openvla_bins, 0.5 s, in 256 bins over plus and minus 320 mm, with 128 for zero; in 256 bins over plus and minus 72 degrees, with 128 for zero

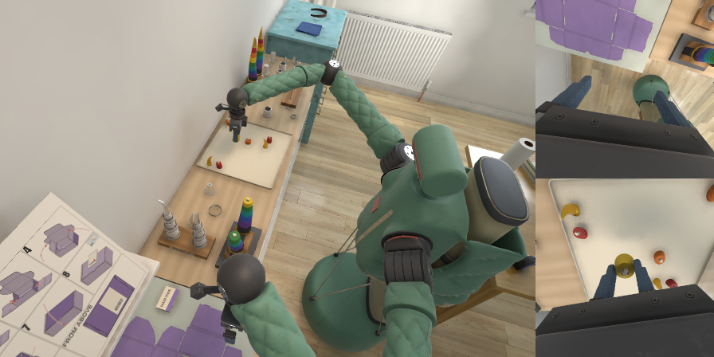R -144 -194 1411, -10 63 77, 11 -76 64, 32. L -68 311 715, -10 63 77, 23 -74 63, 110. Base. Camera 1102, 10 -63 -77

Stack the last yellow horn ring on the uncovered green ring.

126 159 82 131 104 99 51 128 128 128 128 128 128 255 128 128 128
